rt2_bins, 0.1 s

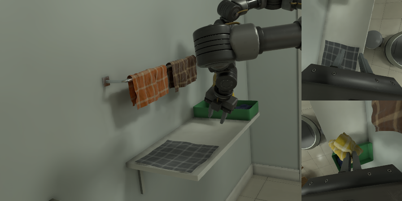R 645 -158 1087, 21 0 -98, 98 0 21, 7. L 531 156 960, 40 -37 -84, -91 0 -43, 42. Base. Camera 41 1253 1339, 57 -79 -23, -82 -56 -12

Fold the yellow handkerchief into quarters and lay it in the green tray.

0 128 128 128 128 128 128 242 128 128 128 128 128 128 157 128 128 128
